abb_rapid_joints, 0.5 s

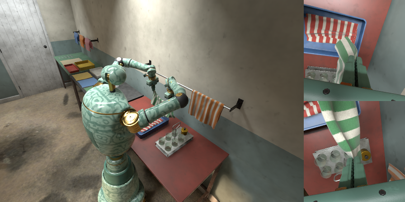R joints 115 24 -105 90 -108 96 -56, 517 -101 353, 15 0 -99, 99 0 15, 2. L joints 126 28 -117 92 -96 88 -59, 517 146 372, 15 1 -99, 99 1 15, 2. Torso joints 400. Base. Camera -306 -842 1084, 53 65 -55, 78 -62 2
T_ROB_R: MoveAbsJ [114.9,24.0,-104.5,89.9,-108.4,96.5,-55.8], vmax, fine, tool0;
T_ROB_R: g_MoveTo 2.4;
T_ROB_L: MoveAbsJ [126.1,27.7,-117.5,92.3,-95.7,88.2,-58.5], vmax, fine, tool0;
T_ROB_L: g_MoveTo 2.4;
Set_torso [399.9];
Set_base [0.0,0.0,0.0];

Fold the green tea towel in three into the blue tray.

T_ROB_R: MoveAbsJ [118.5,24.4,-103.3,92.9,-106.5,100.0,-55.1], vmax, fine, tool0;
T_ROB_R: g_MoveTo 5.5;
T_ROB_L: MoveAbsJ [130.2,29.8,-116.7,95.5,-94.1,92.0,-59.5], vmax, fine, tool0;
T_ROB_L: g_MoveTo 0.0;
